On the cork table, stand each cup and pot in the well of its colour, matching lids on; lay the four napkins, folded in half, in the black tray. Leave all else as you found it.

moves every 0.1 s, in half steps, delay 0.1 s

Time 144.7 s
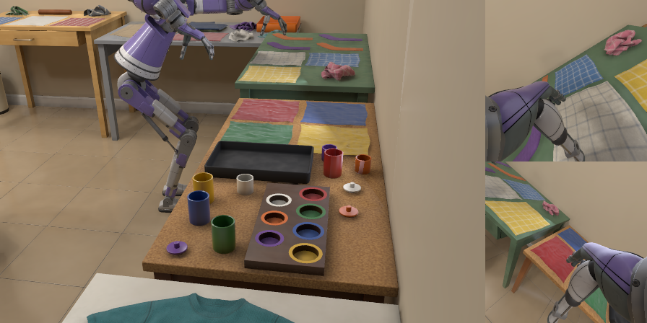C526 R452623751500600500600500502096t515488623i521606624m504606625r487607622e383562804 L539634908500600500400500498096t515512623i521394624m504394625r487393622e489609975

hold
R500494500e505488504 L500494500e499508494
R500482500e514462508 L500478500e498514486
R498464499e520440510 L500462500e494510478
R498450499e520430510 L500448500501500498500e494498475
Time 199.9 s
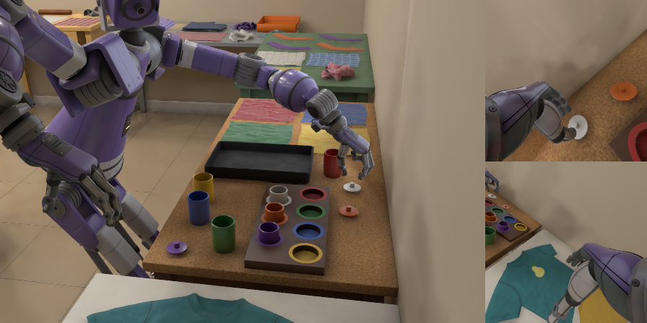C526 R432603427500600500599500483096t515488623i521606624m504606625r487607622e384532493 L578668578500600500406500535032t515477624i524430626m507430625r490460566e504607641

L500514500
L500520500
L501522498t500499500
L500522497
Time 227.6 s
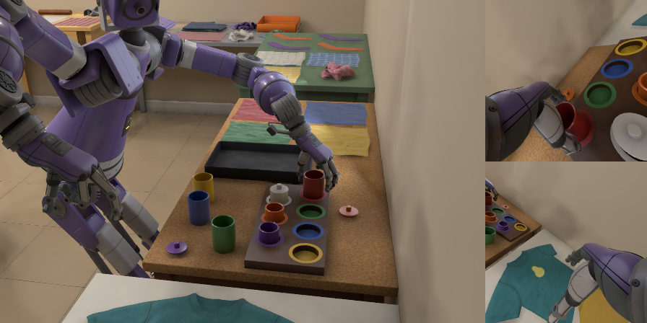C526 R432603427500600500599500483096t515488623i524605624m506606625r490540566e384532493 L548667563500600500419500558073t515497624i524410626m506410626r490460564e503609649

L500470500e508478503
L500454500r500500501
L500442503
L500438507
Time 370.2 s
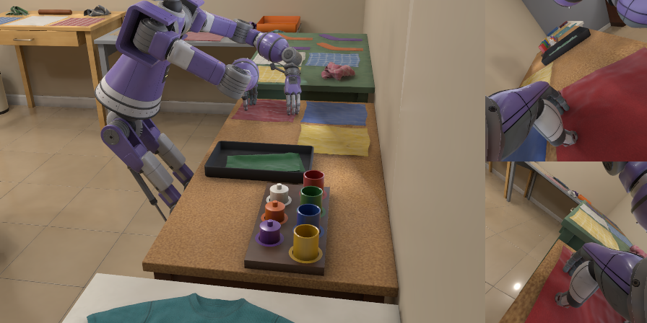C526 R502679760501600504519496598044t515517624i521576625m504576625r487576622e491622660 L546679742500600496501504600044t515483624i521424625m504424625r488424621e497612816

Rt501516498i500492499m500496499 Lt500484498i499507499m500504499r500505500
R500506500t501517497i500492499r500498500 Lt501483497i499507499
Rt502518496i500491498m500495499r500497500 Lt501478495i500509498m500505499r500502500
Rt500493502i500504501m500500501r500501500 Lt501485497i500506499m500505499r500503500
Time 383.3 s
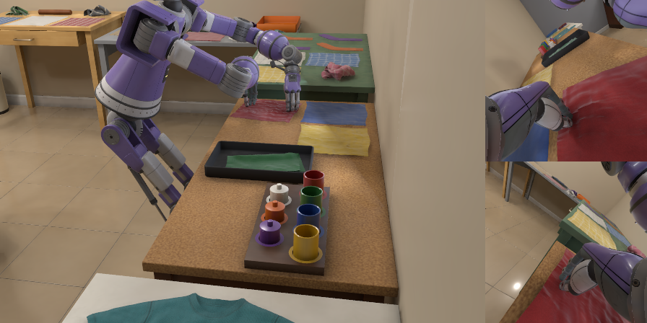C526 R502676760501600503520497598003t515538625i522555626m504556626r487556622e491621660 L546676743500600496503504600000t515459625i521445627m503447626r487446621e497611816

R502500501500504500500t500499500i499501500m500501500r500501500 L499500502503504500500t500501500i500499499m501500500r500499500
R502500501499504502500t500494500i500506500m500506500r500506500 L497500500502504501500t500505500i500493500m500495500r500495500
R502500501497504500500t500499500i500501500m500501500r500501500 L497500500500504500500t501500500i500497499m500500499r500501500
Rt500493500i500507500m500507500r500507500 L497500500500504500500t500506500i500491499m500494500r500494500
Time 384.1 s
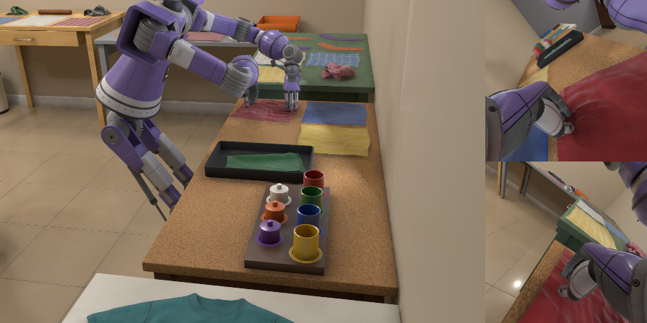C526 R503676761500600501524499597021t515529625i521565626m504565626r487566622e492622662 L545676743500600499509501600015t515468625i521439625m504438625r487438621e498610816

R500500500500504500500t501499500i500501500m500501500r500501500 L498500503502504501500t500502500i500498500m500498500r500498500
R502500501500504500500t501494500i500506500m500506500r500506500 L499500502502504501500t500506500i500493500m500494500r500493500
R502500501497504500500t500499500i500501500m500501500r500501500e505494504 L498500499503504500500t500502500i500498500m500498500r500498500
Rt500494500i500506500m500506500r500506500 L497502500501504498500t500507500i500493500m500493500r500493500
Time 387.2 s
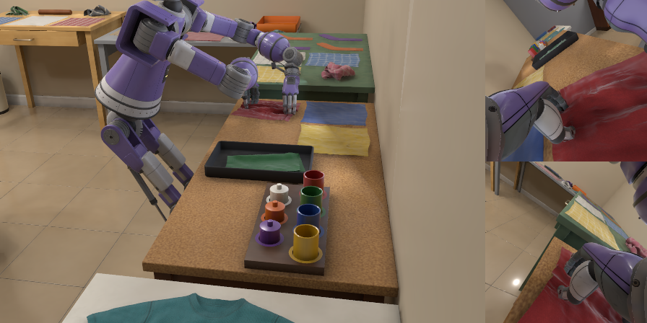C526 R503679761501600500528499596032t516527623i521572624m504575624r487578622e491623663 L544679744500600499513500599037t515477624i521425625m504424625r488422622e498612815

Rt500489501i500508501m500505501 Lt500508500i500495500
Rt500490500i500506500 Lt500508500m500497500
Rt500490500 Lt500507500i501495500
Ri501502499m499502500 Lm500497501
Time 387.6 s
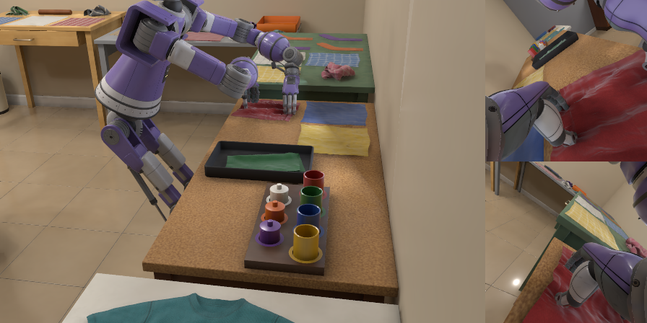C526 R503679761500600500528500596052t515514624i521582626m504580625r487580621e491623663 L544679744500600500513500599050t515486624i521421625m504421625r488421621e498612815

Rt500499500i500502500m499501500r500498500
Rt500509500i500496500m500498500r500496500 Lt500498500i500501500m500501500r500502500
Rt501520498i500490499m500495499 Lt500494500i500503500r500505500
Rt502530494i500484498m500492498 Lt501484498i499509499m500503499
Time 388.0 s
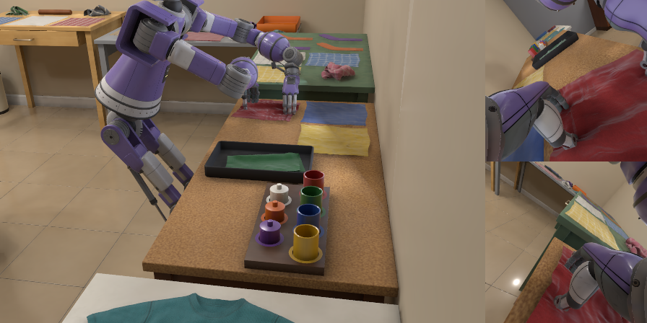C526 R503679761500600500528500596049t515515624i521580625m504579625r487577621e491623663 L544679744500600500513500599053t515488624i521420625m504421625r488422622e498612815

Rt503531492i500484497m500491498r500498500 Lt502474496i499513498m500506499
Rt502518496i499490499m500492500r500495500 Lt502475495i499514498m500507499r500502500
Rt500501501i500495500r500492500 Lt501487498m500507500r500504500
Rt499493504i500500501m500496501r500492500 Lt499517503i501493502m500497502r500497500
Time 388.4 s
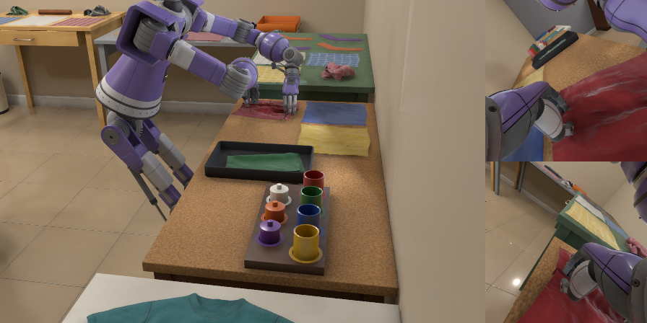C526 R503680761500600500528500596010t517543618i521566623m504570624r487573621e491623663 L544679744500600500513500599020t517464621i520431624m504427624r488426622e498612815

Rt499491504m500498501r500495500 Lt498518504i501491502m500497502r500498500
Rt499489503i500504501m500502501r500501500 Li501492502r500498500
Rt499485503i500507502m500505501r500506500 Lt499507501i500494501
Rt499485502i500508501m500506501r500507500 Lm499498501
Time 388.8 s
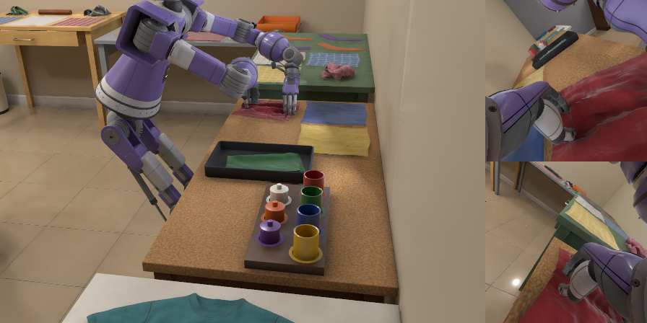C526 R503679761501600500528499596020t516533623i521567624m504568624r487568621e491623663 L544679744500600500513500599036t515478624i521427625m504426625r488425622e498612815

Rt499485502i500508501m500506501 Lt500505501
Rt499487501i500507501m500505501 Li500495500
Rt500488501 Lt500504500
Rt500489500i500503500m500503500 Lt500504500m500498501
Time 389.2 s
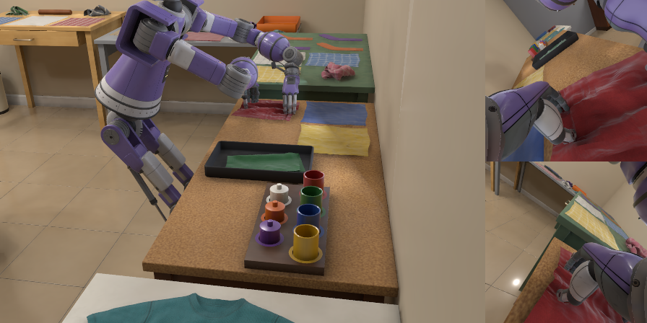C526 R503679761500600500528500596038t515522624i521574625m504574625r487574621e491623663 L544679744500600500513500599040t515480624i521424625m504426625r488425622e498612815

Rt500498500i500499500m500499500r500498500 Lt500500501i500502500m500501500r500503500
Rt500506500i500497500r500494500 Lt500498500i500504500m500502500
Rt501515498i500493499m500496499 Li500505500
Rt502523496i500488498m500494499 Lt500496499i500501500r500504500
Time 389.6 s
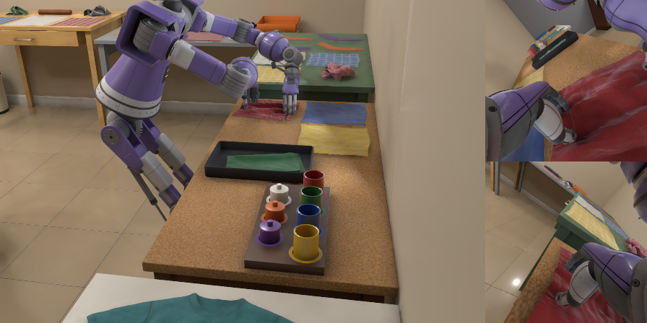C526 R503679761500600500528500596041t515518624i521574626m504574625r487571621e491623663 L544679744500600500513500599039t515480625i521425625m504427625r488427622e498612815

Rt502523494i500488497m500494498 Lt501490498i500504499m500503499
Rt501512497i500492498m500496499r500498500 Lt501484497i500506499m500504499
Rt500500501i500497500m500497500r500496500 Lt501488498
Rt499493503i500502501m500499501 Lt499506502i500502501m500499501r500497500
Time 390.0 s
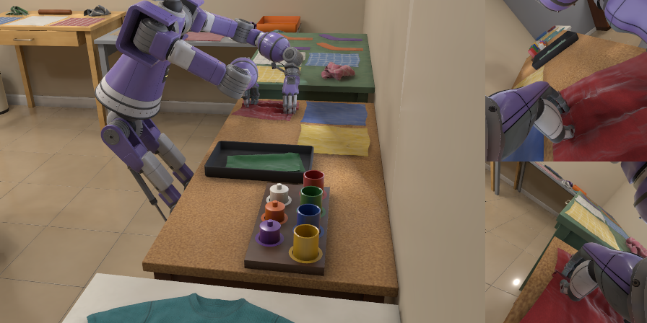C526 R503680761500600500528500596010t517541620i521562623m504568623r487568621e491623663 L544679743500600499513501599025t516469622i521427625m504430624r488431622e498612815

Rt499493503r500497500 Lt499511502
Rt499494502i500502501r500497500
Rt500495502i500503502
Ri500502501m500500501
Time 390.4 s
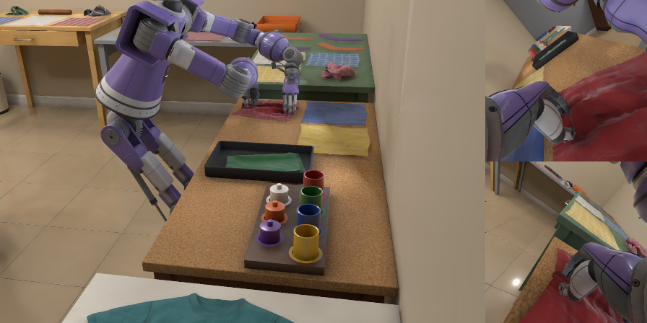C526 R503679761501600500528500596016t516535622i521563624m504567624r487563621e491623663 L544679744500600499513501599034t515477624i521428626m504429625r488428622e498612815

Rt500495501
R500500500500500500500t500496501m500499501r500499500 L500500500500500500500m501499500
Lm501498500
Rm500499500 Lm500499500
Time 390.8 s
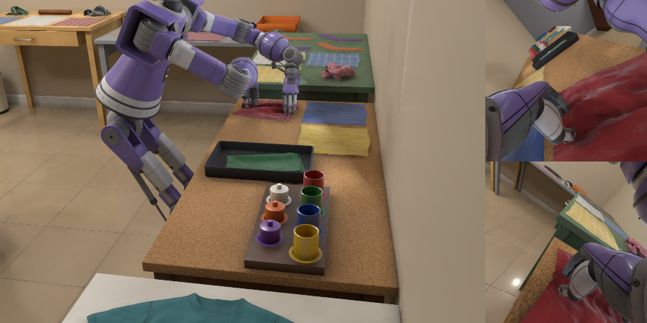C526 R503679761501600500528499596019t515532623i521565625m504567625r487562621e491623663 L544679743500600499513501599035t515478624i521429626m504428625r488428622e498612815

R500502500
Li500500499
hold
L502498501
R500504500t500498500r500501500 L500492500i500499500
Rt500498501i500501501r500503500 L500486500
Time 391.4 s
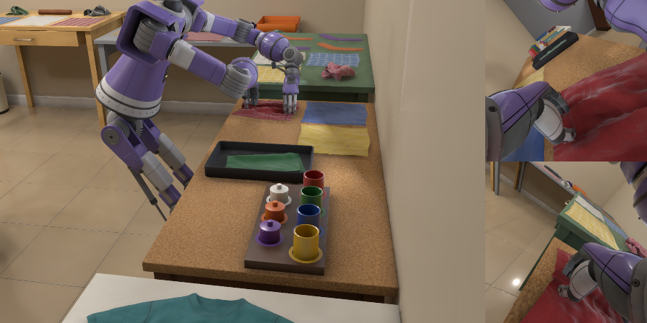C526 R503679761501600500528500596020t516531624i521565625m504566625r487562621e491623663 L544678744500600499513501599035t515478624i521429625m504427625r488428622e498612815

Rt500502500i500499500m500499500r501500500 L500484500
Rt500509498i500496499m500497499r500499500 L502486501t500503500i500497500m500498500r500497500
Rt501518494i500491497m500495498r500498500 L503492502
Rt503525490i500487496m500492498 L504498505t500505500i500496500m500496500r500495500
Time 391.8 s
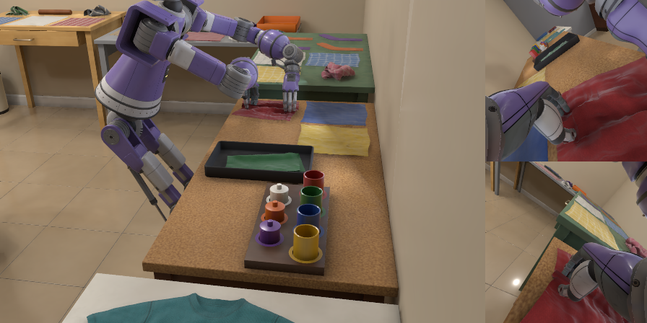C526 R503679761500600500528500596009t516539622i521561624m504564624r487562621e491623663 L544675744500600499513501599039t515480624i521426625m504426625r488426622e498610816

Rt503521491i500488496m500493498r500499500 L502500507t500504500i500496500m500496500r500496500
R500502500t502515493i499489496r500498500 L501500508t500504500i500496500m500496500r500496500
Rt502514493i499488496m500496499r500497500 L501500508497500500500t500505500i500495500m500495500r500496500
Rt502515493i499487496r500497500 L503500510
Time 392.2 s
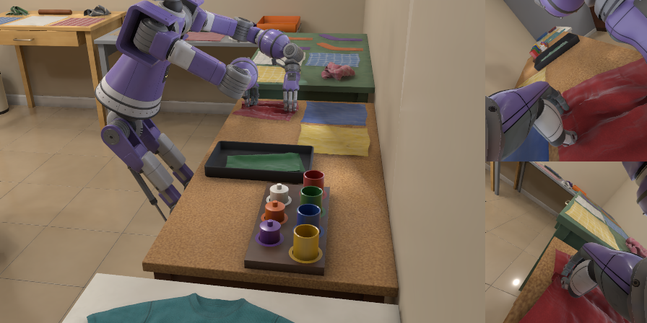C526 R503679761500600500528499596000t516547619i521559623m504558623r487560621e491623663 L544675745500600499513501599047t515484624i521422625m504422625r488422622e498610816

Rm500496499 L504500508t500506500i500495500m500495500r500495500
Rt502516492i499486495r500498500 L502500507t500503500i500497500m500497500
Rt502517492i499485495m501496499r500498500 L502502507t500506500i500495500m500495500r500494500
L501502508i500496500m500496500
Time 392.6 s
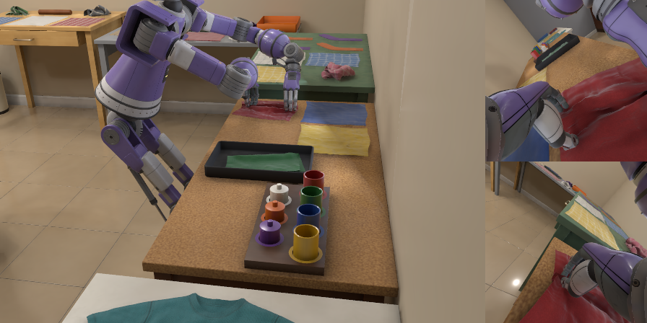C526 R503679761500600501528499596000t516547620i520559624m504556622r487558621e491623663 L545675747500600498513502599057t515489624i521417625m504417625r488416622e497610817

L502500507
Rt503518491i500484494m500496499r500498500 L502502507
L502504504
Rt502519491 L502508501
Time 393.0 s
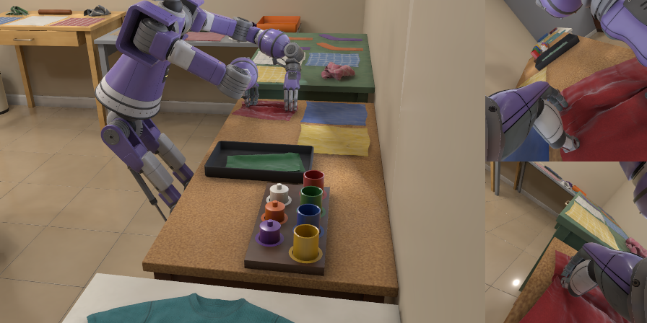C526 R503679761500600501528499596000t516546620i520559625m504555623r487556621e491623663 L545676748500600498513502599065t514493624i521413625m504413625r488413622e497610817

Rm500496498 L501508498
Rr500499500 L500508500
Rt502519490i499483494m500495498 L500508500
L500510500
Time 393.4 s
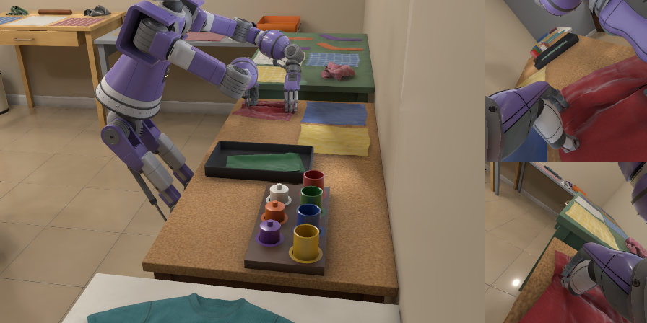C526 R503679761501600501528499596000t516547621i521559625m504555623r487554621e491623663 L545677748500600498513502599065t514493624i521413625m504413625r488413622e497611817

L500510500
Rt502520490r500499500 L502508501
Ri500483493m501495498 L502508501
L500506500
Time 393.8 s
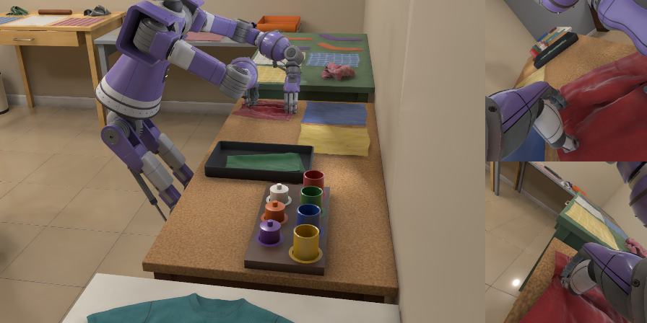C526 R503679761500600501528499596000t516546621i520559625m504554623r487554621e491623663 L545679748500600498513502599065t514493624i521413625m504413625r488413622e497612816

Ri499482493
Rt502520490
hold
Rr500499500 Lt501499501
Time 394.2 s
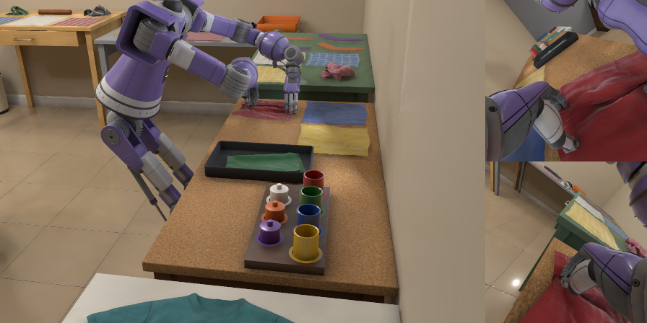C526 R503679761501600501528499596000t516547621i521558625m504554624r487553621e491623663 L545679748500600498513502599065t514494624i521413625m504413625r488413622e497612816

Rt503521489m500495498
Lt501494500i500505500m500504500r500504500
Lt500496500i500506500m500505500r500505500
Li500506500m500505500r500505500
L500506500t500495500i500505500m500505500r500505500
Li500505500m500505500r500505500
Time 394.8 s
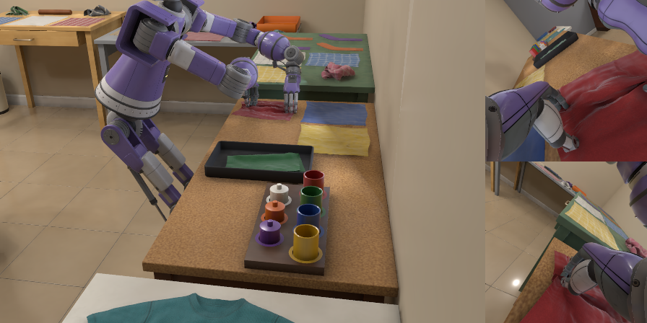C526 R503679761500600501528499596000t516547621i521558625m504554624r487552621e491623663 L545679748500600498513501599059t515493624i521419625m504418625r488418622e497612816

Li500505500m500505500r500505500
Lt500495500i500505500m500505500r500505500
Li500504500m500505500r500505500
Lt500494500i500504500m500505500r500505500
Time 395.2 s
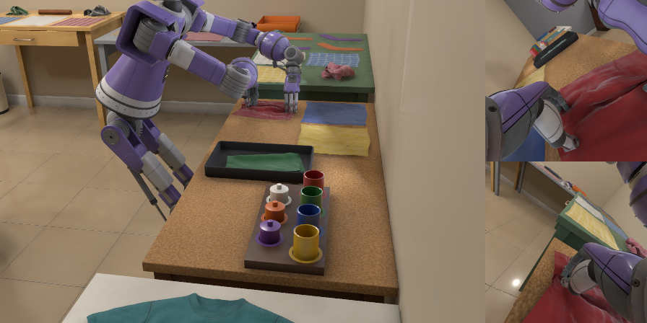C526 R503679761500600501528499596000t516547621i521558625m504554624r487552621e491623663 L546679748500600498513502599053t515492624i521426625m504423625r488424622e497612816

Li500504500m500505500r500505500
Lt500494500i500504500m500505500r500505500
Lt500493500i500504500m500505500r500505500
Li500504500m500505500r500505500
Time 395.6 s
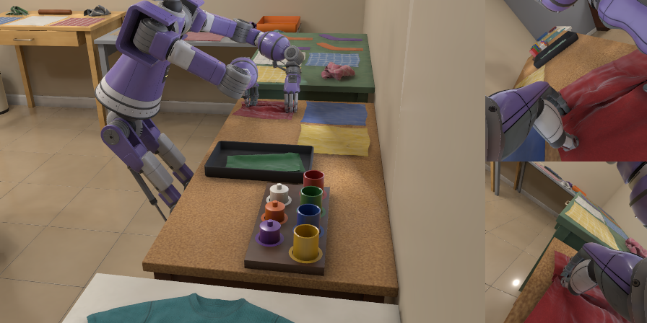C526 R503679761500600501528499596000t516547621i521558625m504554624r487552621e491623663 L546679748500600498513502599047t515491624i521430625m504428625r488430622e497612816

Lt500493500i500504500m500505500r500505500
Lt500493500i500504500m500505500r500505500
Lt501492500i500504500m500505500r500505500
Li500504500m500505500r500505500
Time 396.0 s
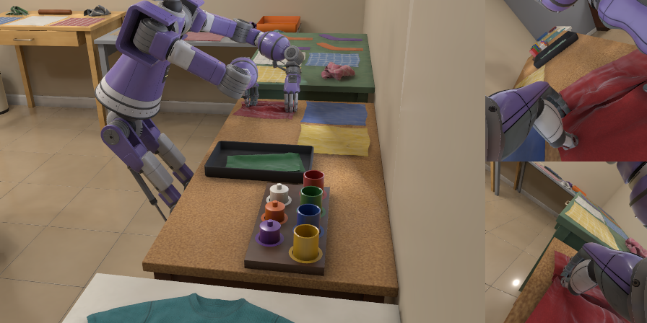C526 R503679761501600501528499596000t516547621i521558625m504554624r487552621e491623663 L546679748500600498513502599041t514489624i521435625m504432625r488436622e497612816

Lt501492500i500504500m500506500r500505500
Lt500491500i500504500m500506500r500505500
Li500504500m500506500r500505500
Lt500490500i500504500m500506500r500505500
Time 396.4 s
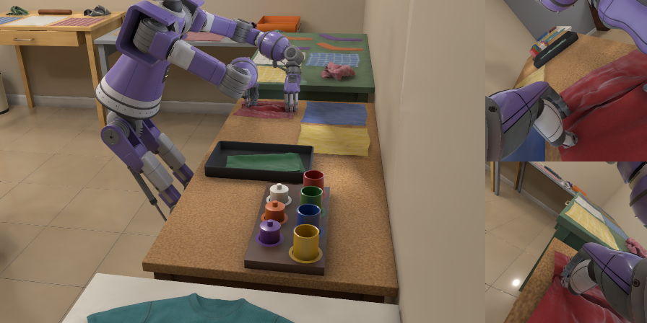C526 R503679761501600501528499596000t516547621i521558625m504554624r487552621e491623663 L546679748500600498513501599033t515487625i521439625m504439626r488442622e497612816

Lt501490499i500505500m500506499r500505500
Lt501489499i500505500m500506499r500505500
Lt501489500i500505500m500506500r500505500
Li500505500m500505500r500505500
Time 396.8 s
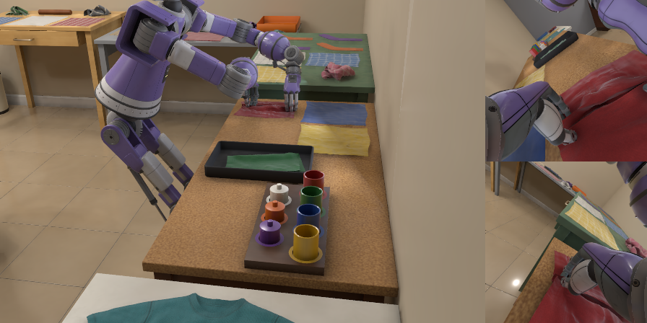C526 R503679761500600501528499596000t516547621i521558625m504554624r487552621e491623663 L546679748500600499513501599022t515482625i521445625m504445625r488448622e497612816

Lt500490500i500505500m500505500
Lt500488499i500506499m500505500
Lt500487499
Lt501488499
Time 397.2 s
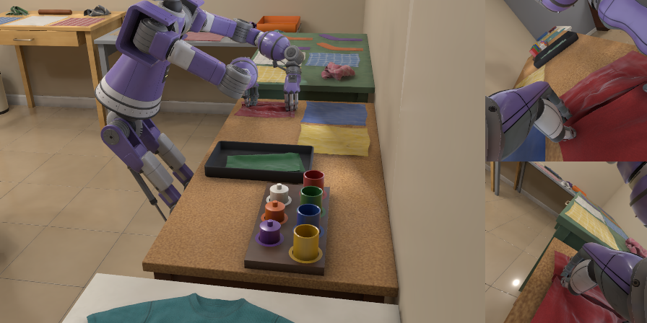C526 R503679761501600501528499596000t516547621i521558625m504554624r487552621e491623663 L546679748500600499513501599010t514476625i521450625m504451626r488453622e497612816

Lt501489499
Lt501488499
Lt501488499
Lt501484496i499505498m501504498
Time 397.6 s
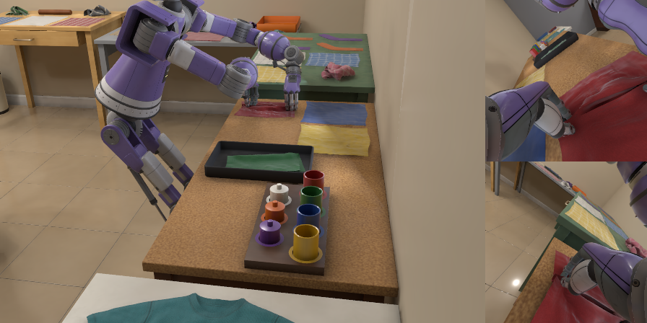C526 R503679761501600501528499596000t516547621i521558625m504554624r487552621e491623663 L546679748500600498513502599003t515471626i521452625m504452626r488453622e497612816

Lt503472490i498513494m501507496
Lt504463483i497519491m501511494
Lt504463483
hold
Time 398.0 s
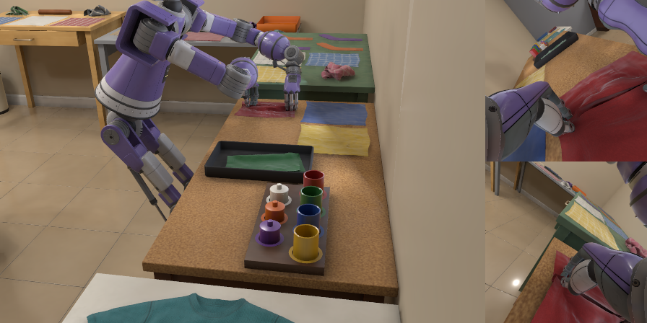C526 R503679761501600501528499596000t516547621i521558625m504554624r487552621e491623663 L546679748500600498513502599000t515467626i523453625m505452626r488453622e497612816

L497508500499500502500
hold
hold
hold
